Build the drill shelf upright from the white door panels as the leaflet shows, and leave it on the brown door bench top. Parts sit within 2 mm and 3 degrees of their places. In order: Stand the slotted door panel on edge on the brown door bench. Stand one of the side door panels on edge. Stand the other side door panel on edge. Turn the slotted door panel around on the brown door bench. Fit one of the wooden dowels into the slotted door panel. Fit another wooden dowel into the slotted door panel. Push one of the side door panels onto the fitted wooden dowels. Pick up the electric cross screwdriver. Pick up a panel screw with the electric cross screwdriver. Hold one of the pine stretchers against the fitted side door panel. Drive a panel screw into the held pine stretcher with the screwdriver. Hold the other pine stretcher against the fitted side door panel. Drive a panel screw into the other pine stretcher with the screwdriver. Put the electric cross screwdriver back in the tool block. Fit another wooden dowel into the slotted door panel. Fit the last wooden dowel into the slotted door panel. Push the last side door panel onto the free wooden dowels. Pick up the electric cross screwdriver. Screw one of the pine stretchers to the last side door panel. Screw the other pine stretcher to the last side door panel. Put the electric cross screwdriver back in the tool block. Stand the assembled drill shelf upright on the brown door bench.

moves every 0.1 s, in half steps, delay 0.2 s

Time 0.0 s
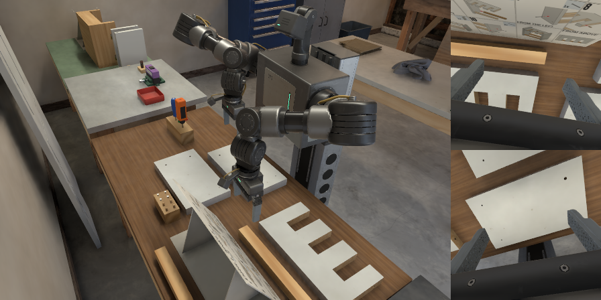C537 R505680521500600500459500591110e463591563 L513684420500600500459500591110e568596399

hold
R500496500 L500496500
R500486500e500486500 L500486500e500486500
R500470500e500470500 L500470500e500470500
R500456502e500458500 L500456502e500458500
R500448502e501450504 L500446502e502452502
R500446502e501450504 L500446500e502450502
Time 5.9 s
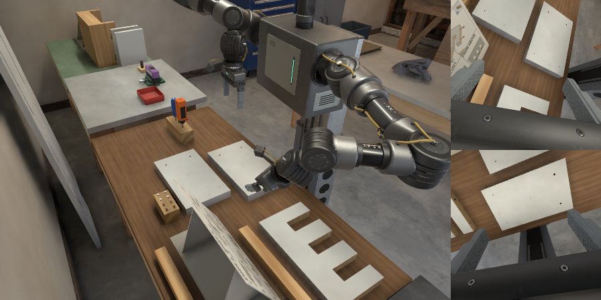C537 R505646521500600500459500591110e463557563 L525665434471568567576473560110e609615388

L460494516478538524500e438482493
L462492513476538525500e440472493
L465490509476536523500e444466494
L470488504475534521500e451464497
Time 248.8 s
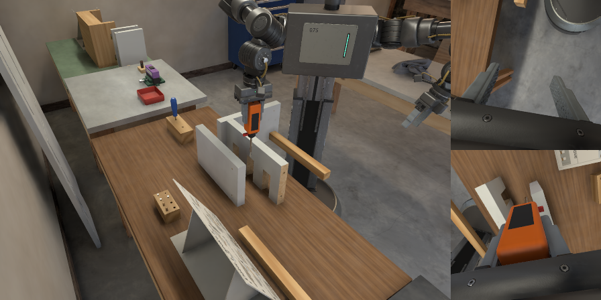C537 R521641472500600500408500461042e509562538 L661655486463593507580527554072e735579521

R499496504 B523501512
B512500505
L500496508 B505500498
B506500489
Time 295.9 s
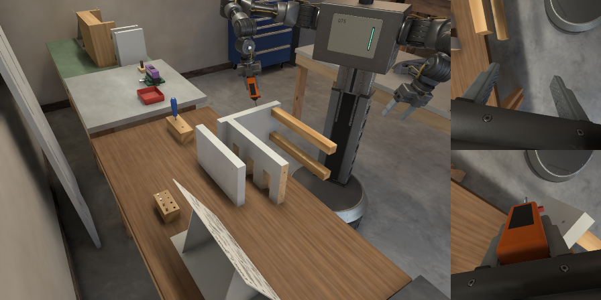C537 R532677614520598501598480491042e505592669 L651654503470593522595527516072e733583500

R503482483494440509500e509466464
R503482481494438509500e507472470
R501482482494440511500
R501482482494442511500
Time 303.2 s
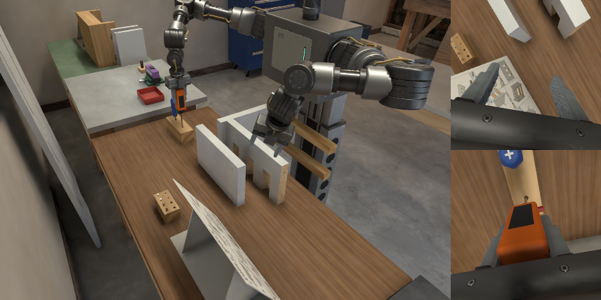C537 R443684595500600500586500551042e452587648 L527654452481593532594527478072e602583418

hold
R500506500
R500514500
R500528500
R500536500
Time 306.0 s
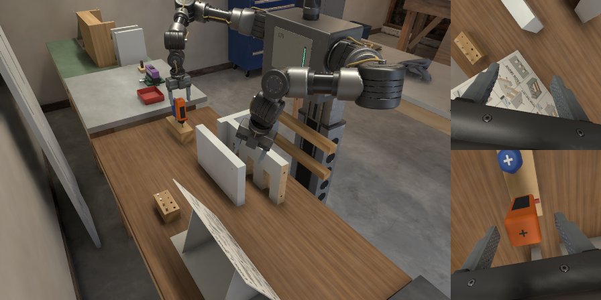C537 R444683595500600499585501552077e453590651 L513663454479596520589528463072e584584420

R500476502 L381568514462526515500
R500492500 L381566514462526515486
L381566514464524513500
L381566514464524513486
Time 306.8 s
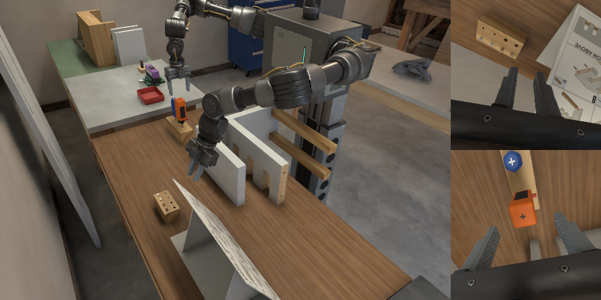C537 R444673596500600500585500552077e454584652 L465690461462591484564514425024e539598446

L430534509479516510500
L454522505485510507500
L478512500
L492502500496502503500
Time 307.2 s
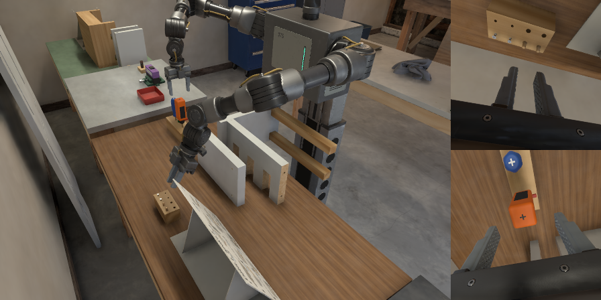C537 R444673596500600500585500552077e454584652 L446700464453584474552503415024e528609461

hold
hold
hold
L498508498e497498507
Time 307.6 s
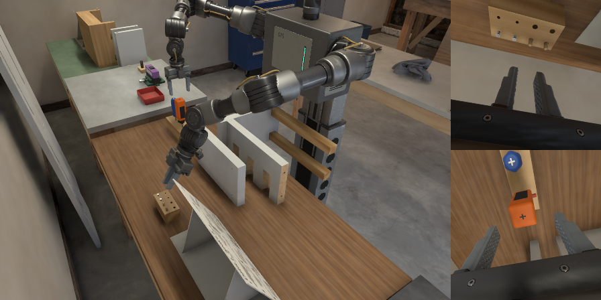C537 R444673596500600500585500552077e454584652 L443702464451582472550500414024e526611464

L495516495e496510509
L488528492e494530513
L486538488e498546513
L481544487e494556522
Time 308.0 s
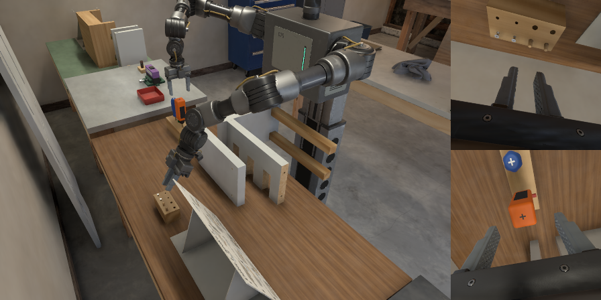C537 R444673596500600500585500552077e454584652 L443704463450582472550500414024e526611465

L481550487498500500500
L486548488
L488540492
L493530495
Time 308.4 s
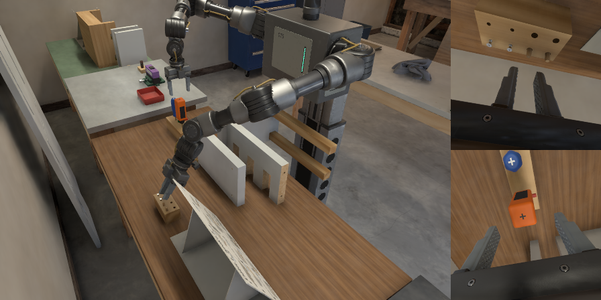C537 R444673596500600500585500552077e454584652 L439713461451582471551500414024e525621469

L498524498
L500520500
L502518500e505520505
L500512500e505518503
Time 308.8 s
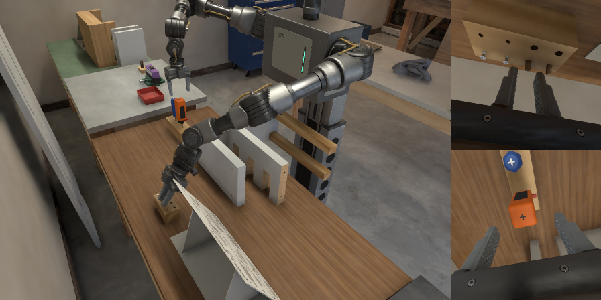C537 R444673596500600500585500552077e454584652 L438719460451582471550500414024e524628474

L500508498
hold
hold
hold
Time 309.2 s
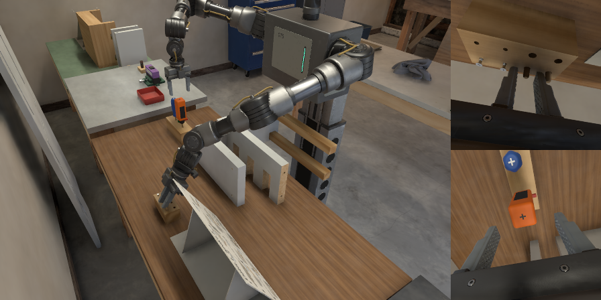C537 R444673596500600500585500552077e454584652 L438722460451582471550500414024e525632475

L500498500500500500477
hold
hold
hold
hold
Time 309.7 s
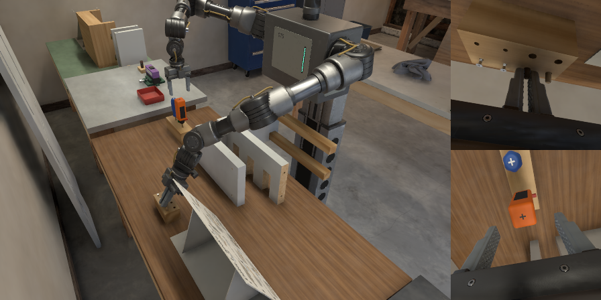C537 R444673596500600500585500552077e454584652 L438722460451582471550500414007e525632476

hold
R507498495500506498500 L502496500
R516498487502516498500 L502490500
R530500476503528495500e492490471 L500482500
R540500466505538495500 L502474500
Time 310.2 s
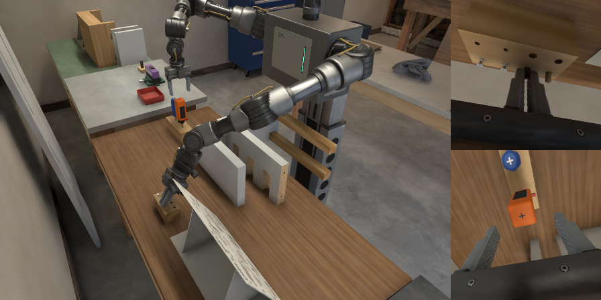C537 R445673595501600500587500549077e454584652 L438721460450582471550500414006e525632475

R549498456505548493500 L504462499502498500500
R556498451504556491500e492486445 L510450498504498499500
R560498450504558491500e495476442 L531438500512492498500
R560496450504558491500 L553428500522486496500
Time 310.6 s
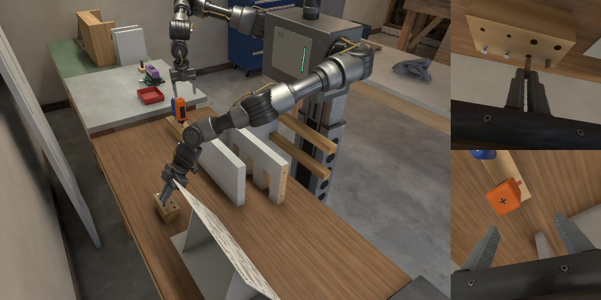C537 R453673588505600502597495523077e452583645 L438715460451582471551500414006e525627472

R562496450504558491500 L580420503531478492500
R561498448506558491500 L602418503539472489500
R557498448506558491500 L615418505544468488500
R557498448504560491500 L619422506548466487500
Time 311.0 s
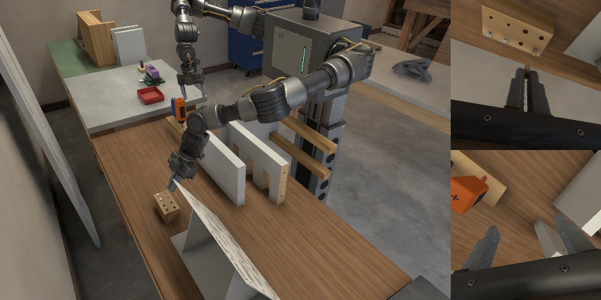C537 R463672579511599502599489487077e451580634 L448703460455586477559509419006e531615457

R559498448504560491500 L623432507550466486500e593462411
R559498448504560491500 L623446507548466487500e599476418
R559498448504558491500 L626466509550464486500e608496425
R559498446504558491500 L626484509550464486500e615514431
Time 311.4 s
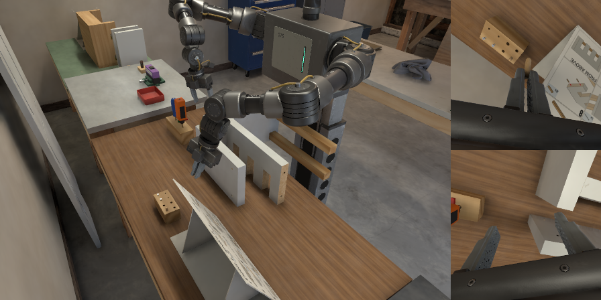C537 R476672567518598500582485445077e450582624 L474686461466594499578528444006e547605438

R557498446506558491500 L626496509550464486500e625524440
R557498446506560491500e499520453 L626498509553466488500e631528449
R557498446504560491500e500520457 L624502509553466488500
R557500448504558491500e504518457 L622508510551466488500
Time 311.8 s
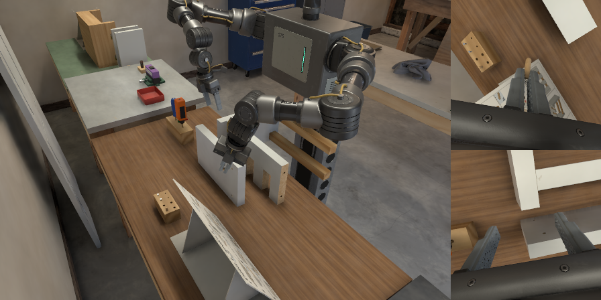C537 R487671556523597495552483416077e449584615 L498682462471593523591534475006e570606423

R555496449504558491500e507506452 L618518510549466489500
R555498449504558491500 L614538509547468489500
R557498446504558491500 L609564506547468489500
R555498447504558491497 L605582505545470489500
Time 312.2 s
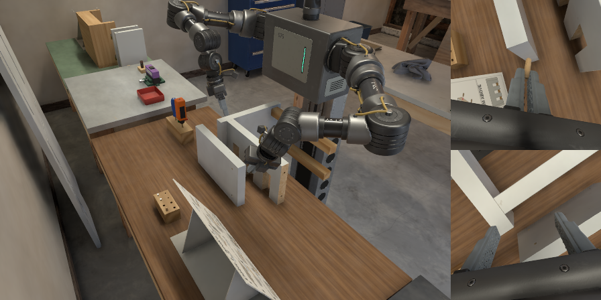C537 R498671545525596488513484402077e450587605 L522685464470584546595529508006e598612416

R553498447506558491497 L600594503543470490500
R555498447506560491500 L598598504541470490500
R555498449504560491500 L590590503537472491500
R555498449504558491500 L582580503531476492500
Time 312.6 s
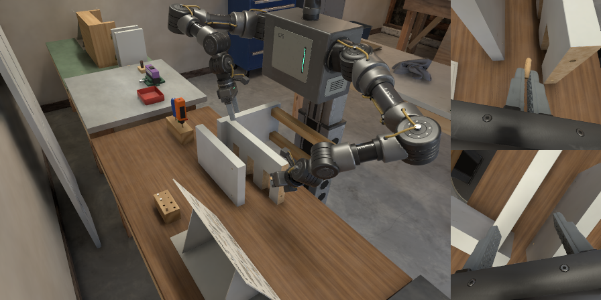C537 R509671534525595481472489405074e452589593 L543701464465570563592515535006e621621417

R553498449504558491500 L562558503524482496500
R553500449504558491500e539494427 L541542502516488497500
R548500452504554491500 L520522500508494499500
R541498458505546493500
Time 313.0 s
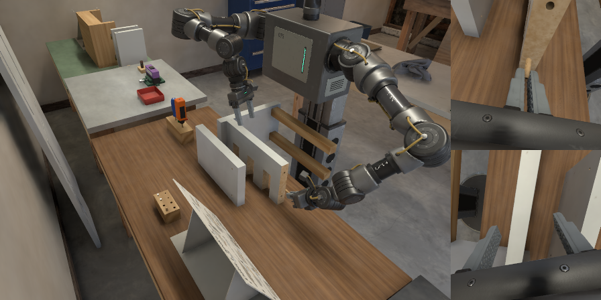C537 R520671523522594475436494423074e458590579 L558715465458558570586502550006e632627420

R531498470503534493500
R521498482501522496500
R511500492500512498500
hold
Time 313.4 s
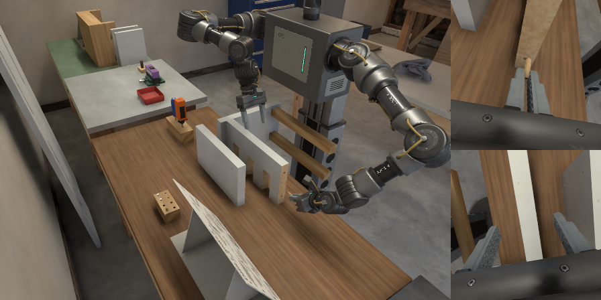C537 R528671516518594472417500445074e465588567 L559717464457557570585500552006e633628421

hold
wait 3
R498500502 L498500502
hold
R498500500
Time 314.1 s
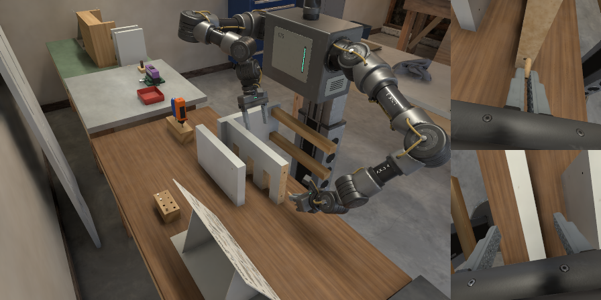C537 R529671515518594471415500448074e466589565 L559717465457557570586500552006e633628421

hold
hold
hold
R498510502505500503500
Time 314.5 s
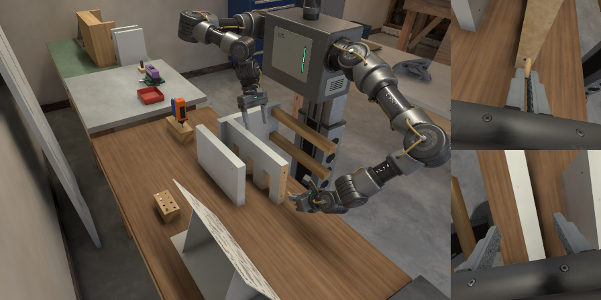C537 R529671515518594471415500448074e466589566 L559717465457557570586500552006e633629421

R497522505512500508500
R497542507521500514500
R495558507528502517500
R495576507532502518500
R495588507530500519500
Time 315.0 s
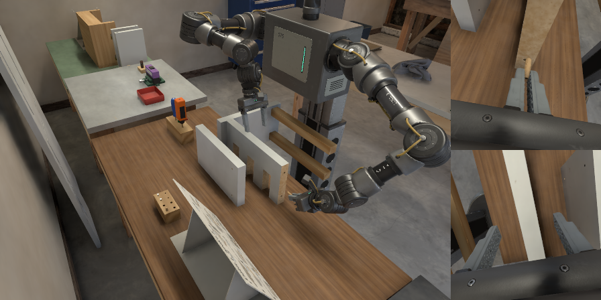C537 R528675516513597478415500448074e470589561 L559717465457557570586500552006e633629421

R495592507521500514500e550550450
R497588505512500510500e533554467
R496574503e517550483 Le498496498
R499560504
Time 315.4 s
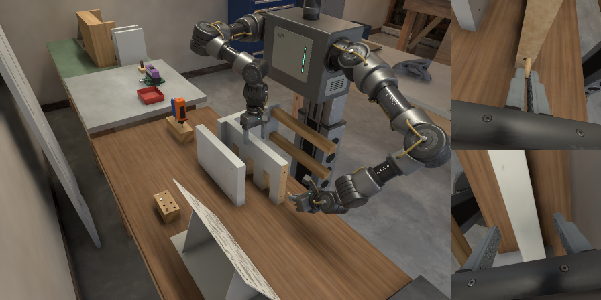C537 R527692517502600498414501448074e480597549 L559717465457557570586500552006e633629421

R498538502
R502522502500500500500
hold
R500502500
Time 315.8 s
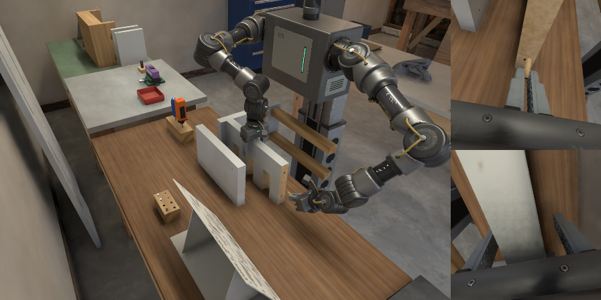C537 R527704517500600500414500448074e482606547 L559717465457557570586500552006e632628421

R500500500
hold
hold
R500500500500500500460
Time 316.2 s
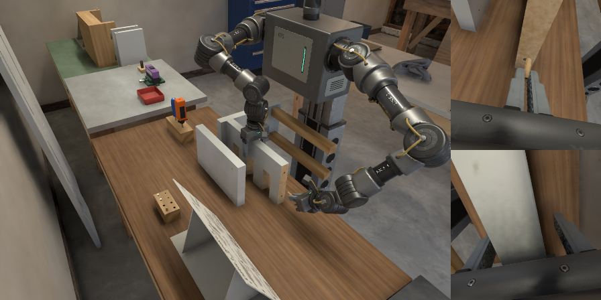C537 R527705517500600500414500448074e483607547 L559717465457557570586500552006e632628421

R500500500500500500460
R500500500500500500460
hold
R500498502500500500460
R500498502500500500460
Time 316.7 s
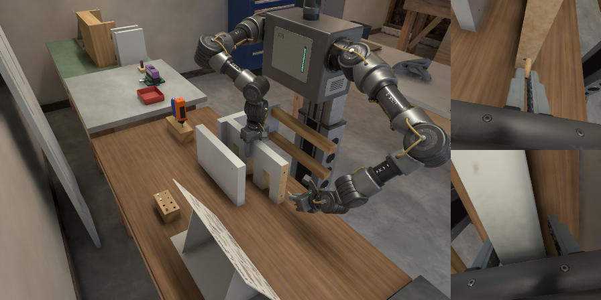C537 R527706517500600500414500448059e483607547 L559717465457557570586500552006e632628421

R500500502500500500490
R500498502500500500490
R500500502500500500490
hold
hold
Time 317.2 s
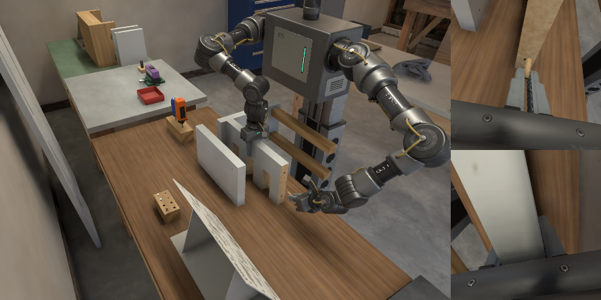C537 R527705517500600500414500448035e483607547 L559717465457557570586500552006e632628421

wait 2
L498506502
L497514507
L494526511
L492536514500498498500
L489542518
L489540518
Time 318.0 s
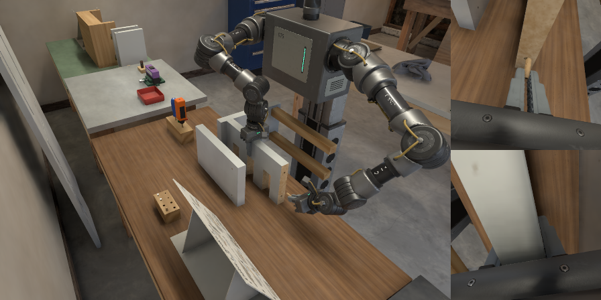C537 R527705517500600500414500448035e483607547 L558720466457557570586500552006e631630421

L489530518
L491518516
L492508514
L494502511
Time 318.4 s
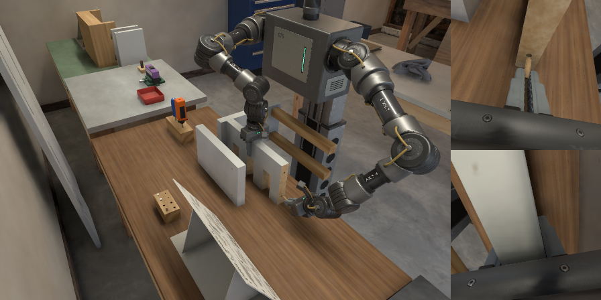C537 R527705517500600500414500448035e483607547 L556728469457557570585499552006e627636422

hold
hold
hold
hold
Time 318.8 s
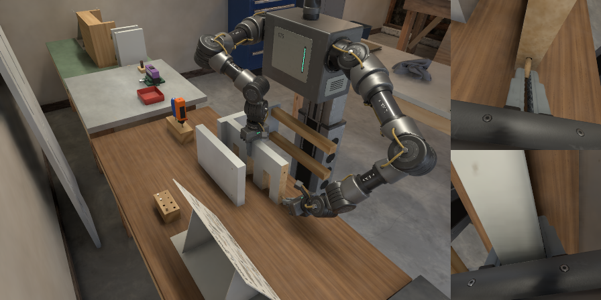C537 R527705517500600500414500448035e483607547 L555729471457557570585499553006e626637422

hold
L498500502
L497500505
hold
L497498507498502500500
L495500507
L492500512
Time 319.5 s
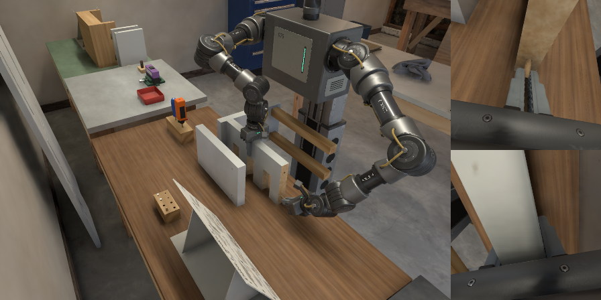C537 R527705517500600500414500448035e483607547 L555729472457557570585499552006e625638422

R502498500 L492500514
L491500516
R504500497 L489500518
L487500519
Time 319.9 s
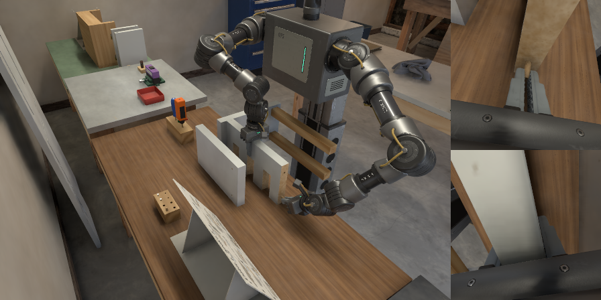C537 R527705517500600500415500448035e483607547 L554729472458558570585500552006e625638422

R505500495 L488500521
L488500521
R505500493 L488500521
hold
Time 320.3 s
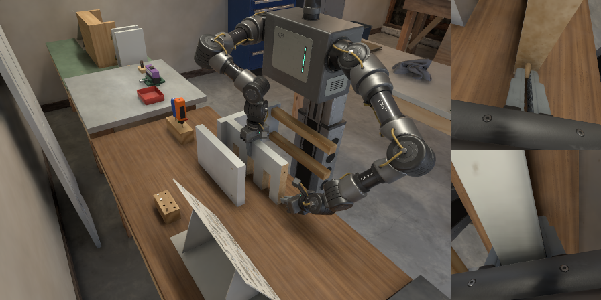C537 R527705517500600500415500448035e483607547 L554729473458559569585500552006e625638422

R507498493
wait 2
L489500516
R505500495 L490500514503500504516
R503500495 L494500511
R504498497 L495500505
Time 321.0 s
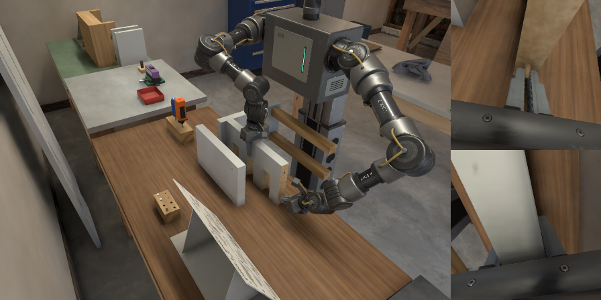C537 R527705517500600500415500448035e483607547 L554729473458559569585500552006e625638422

R500498500 L505500495
L505498493
R500498502 L505498495
hold
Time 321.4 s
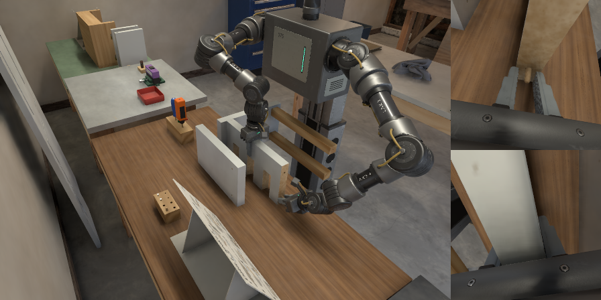C537 R527705517500600500415500448035e483607546 L553729474457558570585501552022e625639423

hold
hold
L505500493
L510500486
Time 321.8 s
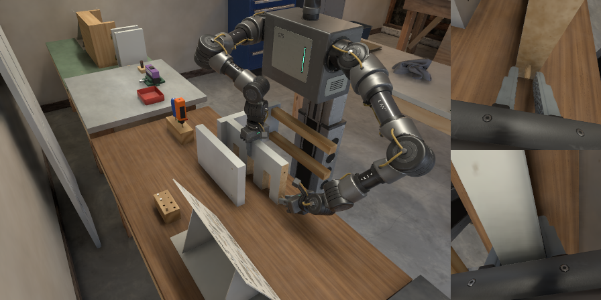C537 R527705517500600500415500448035e483607546 L554729473457557570585501552022e625638422

L513500481
L513498483
L508498488
hold
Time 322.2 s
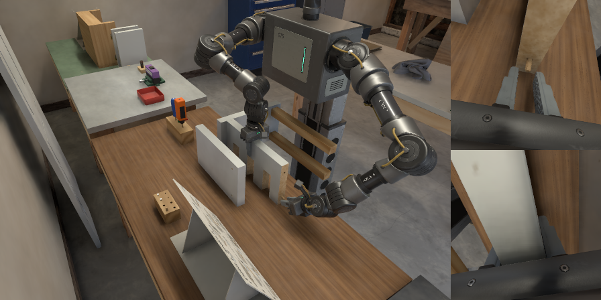C537 R527705517500600500415500448035e483607546 L555729470457557570585500552022e626637422

hold
L500500502500502500478
hold
L500500502
